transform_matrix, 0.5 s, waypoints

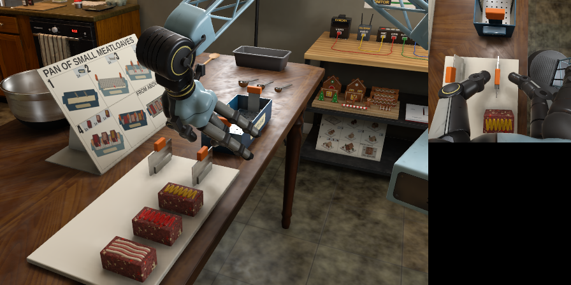R 591 281 126, 15 -49 -86, -95 -30 1, 36, tips 0 -31 175, 30 124 157, 0 28 178, -30 124 157. Camera 4 905 562, 59 -66 -46, -75 -66 0
matrix: 0.260 -0.955 0.145 0.591 -0.819 -0.298 -0.491 0.281 0.512 0.009 -0.859 0.126; gripper: 0.036; thumb: 0.000 -0.031 0.175; index: 0.030 0.124 0.157; middle: 0.000 0.028 0.178; ring: -0.030 0.124 0.157

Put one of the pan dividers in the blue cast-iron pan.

matrix: 0.259 -0.955 0.143 0.595 -0.820 -0.296 -0.489 0.282 0.510 0.010 -0.860 0.090; thumb: 0.000 -0.032 0.175
